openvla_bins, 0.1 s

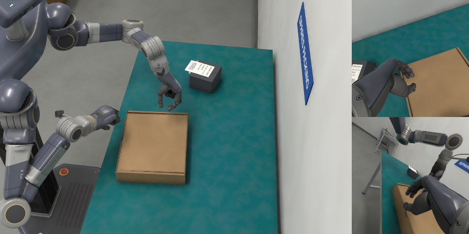R -246 21 1573, 24 38 89, 55 -81 20, 19, tips 15 26 125, 24 60 126, 6 60 126, -10 40 66, -21 39 60. L -40 -43 1591, -32 83 46, -93 -20 -31, 18, tips 15 -33 123, 24 -64 124, 6 -69 124, -10 -40 65, -21 -39 59. Base. Camera 1295, 0 -68 -73

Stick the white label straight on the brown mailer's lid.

126 127 128 128 128 128 20 128 129 127 128 126 127 128 126 127 128 128 128 128 128 128 126 127 128 128 128 128 51 128 123 127 128 130 127 128 130 127 128 128 127 128 128 128 111 132 128
